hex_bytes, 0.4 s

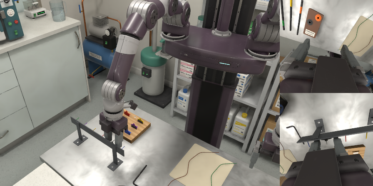R -99 695 642, -5 99 -9, -78 2 63, 40. L 397 636 477, 0 100 0, -88 0 47, 94. Base. Camera 781, 0 59 81, 100 0 0

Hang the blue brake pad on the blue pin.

5B183B7D380F80E802920800800800800800800000800800800
